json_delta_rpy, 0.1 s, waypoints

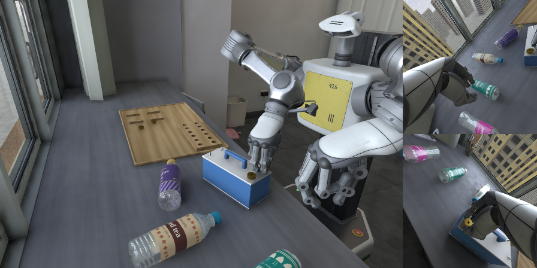R 611 217 109, -1 0 -100, 94 33 -1, 15, tips 16 34 134, 26 65 135, 7 66 135, -11 46 60. L 721 484 233, 0 0 -100, -87 50 0, 24, tips 15 -31 134, 26 -70 135, 7 -71 136, -11 -43 71. Base. Camera 1076 702 521, -43 -79 -43, -88 48 0

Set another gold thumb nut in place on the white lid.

{"right": {"rotation": {"roll": -0.1, "pitch": -0.5, "yaw": -28.0}, "grip": 0.00, "thumb": {"thumb_x": -4.0, "thumb_y": 14.2, "thumb_z": -4.0}, "index": {"index_x": -2.6, "index_y": -8.8, "index_z": -2.6}, "middle": {"middle_x": -0.7, "middle_y": -6.9, "middle_z": -2.1}, "ring": {"ring_x": 0.1, "ring_y": -1.2, "ring_z": 1.1}}, "left": {"position": {"x": 0.3, "y": 0.2, "z": -0.5}, "rotation": {"roll": 0.1, "pitch": 0.0, "yaw": 0.4}, "thumb": {"thumb_x": -0.1, "thumb_y": -0.2, "thumb_z": 0.0}, "index": {"index_x": 0.0, "index_y": 0.3, "index_z": 0.0}, "middle": {"middle_x": 0.0, "middle_y": 0.1, "middle_z": 0.0}, "ring": {"ring_x": 0.0, "ring_y": 0.1, "ring_z": 0.0}}, "base": {"forward": 0.0, "left": 0.5, "turn_left": 0.0}}
